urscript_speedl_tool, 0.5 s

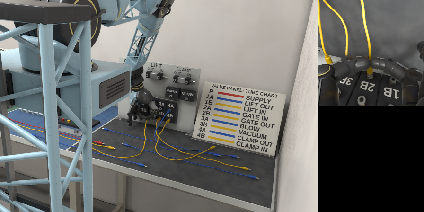R -19 611 1457, 32 94 11, -88 25 40, 0, tips 0 -13 159, 30 94 176, 0 7 161, -30 95 176. Camera 1528, 2 34 94, 100 -6 0

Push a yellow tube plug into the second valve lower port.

speedl(in_tool([-0.022, 0.000, 0.003, 0.01, -0.05, 0.00]), a=5)
rq_move(255)
set_thumb([0.000, 0.000, 0.000])
set_index([0.000, 0.000, 0.000])
set_middle([0.000, 0.000, 0.000])
set_ring([0.000, 0.000, 0.000])
